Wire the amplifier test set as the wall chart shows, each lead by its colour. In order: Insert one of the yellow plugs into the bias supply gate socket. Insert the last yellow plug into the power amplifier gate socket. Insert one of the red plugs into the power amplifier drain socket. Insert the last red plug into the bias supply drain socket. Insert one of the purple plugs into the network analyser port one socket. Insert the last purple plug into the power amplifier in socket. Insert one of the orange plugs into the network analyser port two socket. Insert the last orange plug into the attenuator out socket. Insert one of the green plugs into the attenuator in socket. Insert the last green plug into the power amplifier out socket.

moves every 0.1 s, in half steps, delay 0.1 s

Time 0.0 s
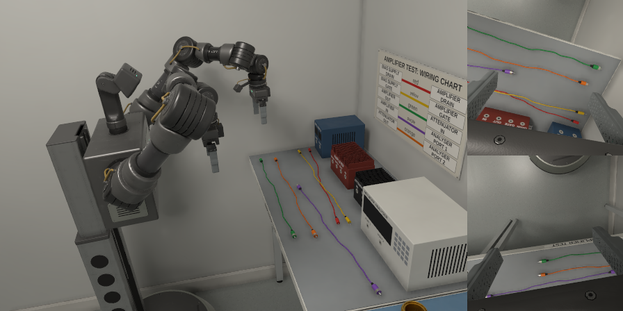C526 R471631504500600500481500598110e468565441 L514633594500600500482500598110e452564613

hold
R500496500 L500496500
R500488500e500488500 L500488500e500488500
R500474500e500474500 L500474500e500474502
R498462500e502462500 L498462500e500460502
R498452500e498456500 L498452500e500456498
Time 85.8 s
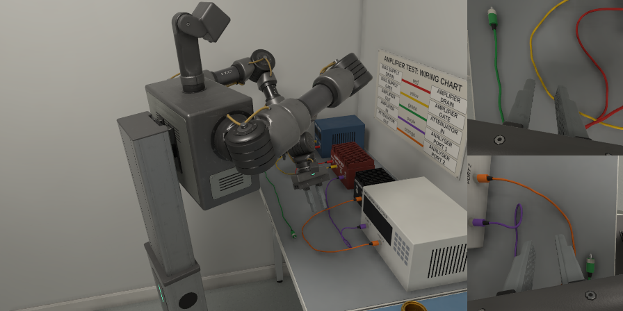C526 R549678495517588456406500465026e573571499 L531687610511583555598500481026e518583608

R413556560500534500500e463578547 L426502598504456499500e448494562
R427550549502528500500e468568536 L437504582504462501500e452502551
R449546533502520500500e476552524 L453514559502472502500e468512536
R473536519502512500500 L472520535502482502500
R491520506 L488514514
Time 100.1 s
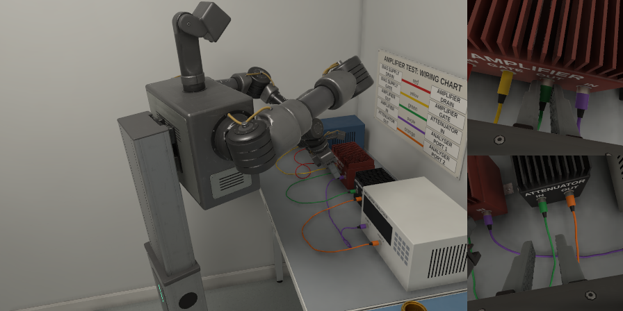C526 R577673540544590505512500401026e574573499 L590695580559581507511500401013e513601613

L498498500500500500500
hold
hold
hold
L500500500
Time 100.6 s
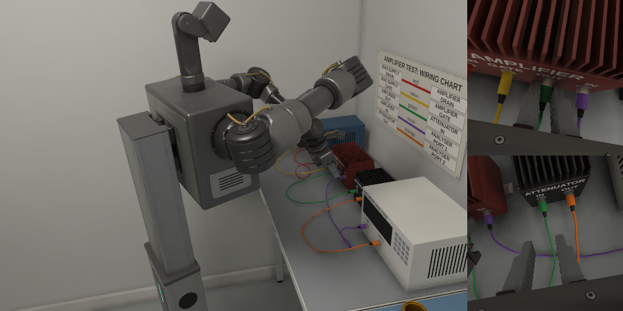C526 R577673540544590506513500401026e574573499 L590695580559581506511500401013e513601613

hold
hold
hold
L500500500500500500513
hold
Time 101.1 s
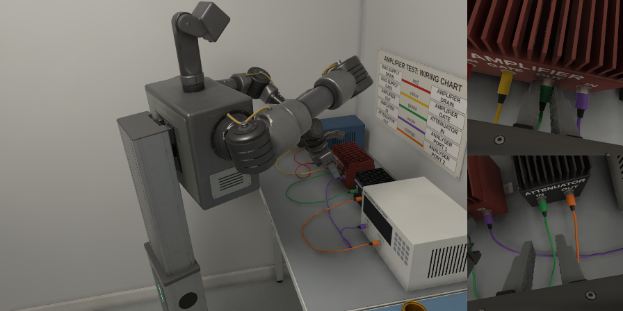C526 R577673540544590506513500401026e574573499 L590695580559581507511500401013e513601613

hold
hold
R502500498 L498496500
R503494483 L488478500
R506486464500500498500 L476452500
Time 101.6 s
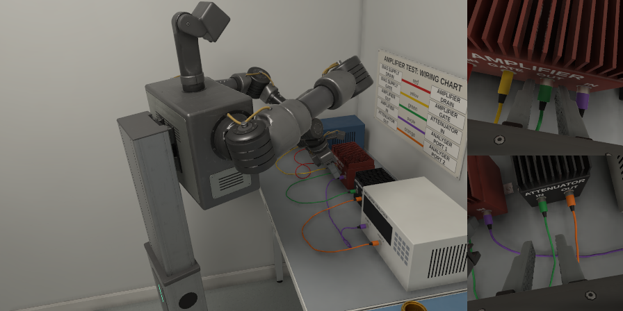C526 R577673540544590506513500401026e574573499 L589695580559581506511500401026e513601613

R507478446501500496500 L461426497
R508476438 L450406494
R507480446e511466472 L446396491e478418524
R507486458500500498500e498462488 L444394493e479412518
R504494477e492474499 L446408493
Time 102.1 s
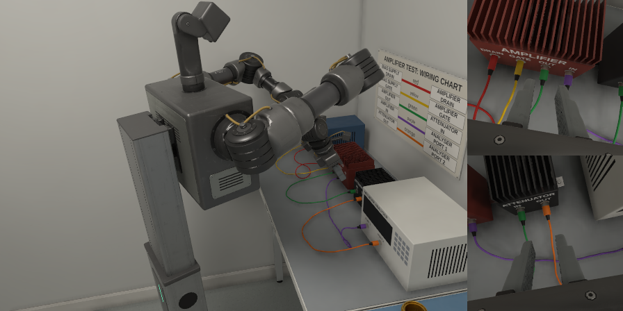C526 R579668527546589506513500401026e578567491 L578673579559580506511500401026e508587620

R501498492 L449426497
L457446495
L465464496
L479482496
hold
